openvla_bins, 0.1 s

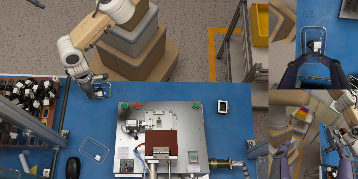R -324 -346 1017, 91 33 26, -6 70 -71, 126, tips 0 -74 146, 0 74 147. L -172 6 1127, 7 37 92, 13 92 -38, 0, tips 0 9 146, 0 -7 146. Camera 1063, -8 -37 -92

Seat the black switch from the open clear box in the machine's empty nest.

128 128 128 128 128 128 255 128 128 128 128 128 128 128 128 128 127 124 118 0 128 128 128 128 128 128
